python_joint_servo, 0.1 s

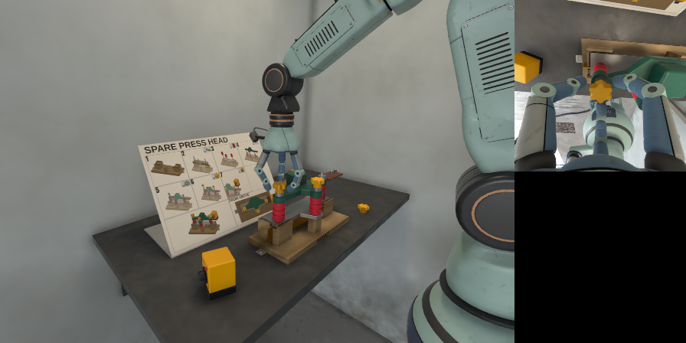R joints 10 1 114 3 55 122, 370 -61 174, 0 1 -100, -69 -73 0, 46, tips 0 -31 146, 27 14 146, -26 16 147. Torso joints 188. Base. Camera 140 510 391, 44 -85 -29, -89 -46 1
arm.servo_j([0.169, 0.009, 1.992, 0.044, 0.963, 2.135])
arm.gripper.move(0.046)
arm.move_thumb(0.000, -0.031, 0.146)
arm.move_index(0.027, 0.014, 0.146)
arm.move_middle(-0.026, 0.016, 0.147)
torso.move(0.188)
base.move(0.000, 0.000, 0.000)

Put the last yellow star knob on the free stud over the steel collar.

arm.servo_j([0.169, 0.006, 1.989, 0.044, 0.969, 2.135])
arm.move_index(0.027, 0.015, 0.146)
arm.move_middle(-0.026, 0.015, 0.147)
